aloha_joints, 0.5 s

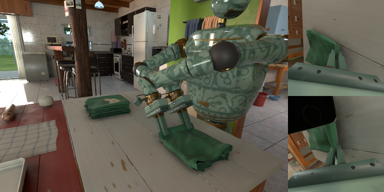R joints 76 19 -91 109 78 -61 113, 397 97 28, 4 60 -80, -7 -80 -60, 8. L joints 98 -2 -116 71 126 -123 -67, 514 84 29, 4 59 -81, -5 -80 -59, 8. Torso joints 263. Base. Camera 892 486 338, -55 -79 -29, -82 57 2
[1.718, -0.041, -2.019, 1.234, 2.205, -2.148, -1.172, 0.07, 1.321, 0.330, -1.586, 1.900, 1.357, -1.071, 1.966, 0.08, 0.263, 0.000, 0.000, 0.000]

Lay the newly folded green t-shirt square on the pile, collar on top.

[1.809, 0.028, -1.974, 1.336, 2.270, -2.158, -1.167, 0.04, 1.445, 0.287, -1.572, 1.922, 1.497, -1.186, 2.059, 0.04, 0.263, 0.000, 0.000, 0.000]
